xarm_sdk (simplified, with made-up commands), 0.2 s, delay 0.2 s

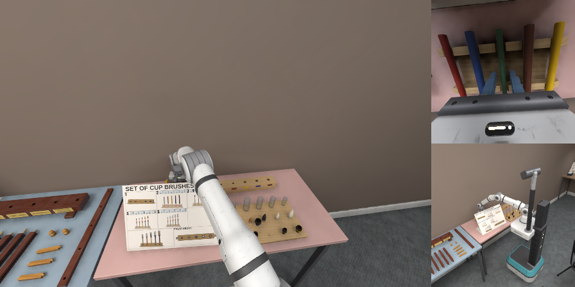R 721 188 25, -8 0 -100, 15 99 -1, 29. Base. Camera 10 131 819, 81 -18 -56, -22 -98 0
arm.set_servo_cartesian([721.3, 188.3, 25.0, -179.6, -4.6, 171.6])
arm.set_gripper_position(226)
base.move(0.0, 0.0, 0.0)

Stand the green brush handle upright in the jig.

arm.set_servo_cartesian([721.5, 188.2, 25.6, -180.0, -4.6, 171.6])
arm.set_gripper_position(2)
base.move(-0.2, 0.0, 0.0)
